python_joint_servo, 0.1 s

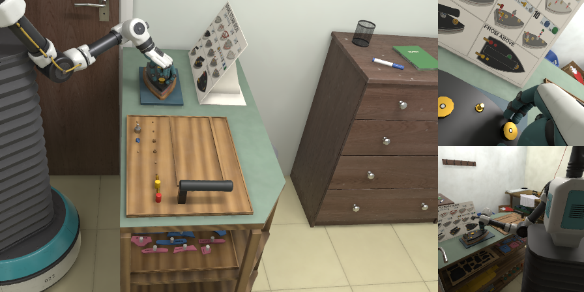R joints 25 -1 80 -30 -81 50, 548 -304 71, 0 0 -100, 62 -79 0, 35, tips 15 22 124, 24 72 126, 6 72 125, -10 40 65, -21 39 59. Torso joints 405. Base. Camera -529 -1423 979, 64 47 -61, 67 -73 13
arm.servo_j([0.437, -0.015, 1.404, -0.517, -1.415, 0.878])
arm.gripper.move(0.035)
arm.move_thumb(0.015, 0.022, 0.124)
arm.move_index(0.024, 0.072, 0.126)
arm.move_middle(0.006, 0.072, 0.125)
arm.move_ring(-0.010, 0.040, 0.065)
arm.move_little(-0.021, 0.039, 0.059)
torso.move(0.405)
base.move(0.000, 0.000, 0.000)

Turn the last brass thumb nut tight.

arm.servo_j([0.373, 0.063, 1.535, -0.265, -1.333, 0.522])
arm.move_ring(-0.010, 0.040, 0.066)
arm.move_little(-0.021, 0.040, 0.059)
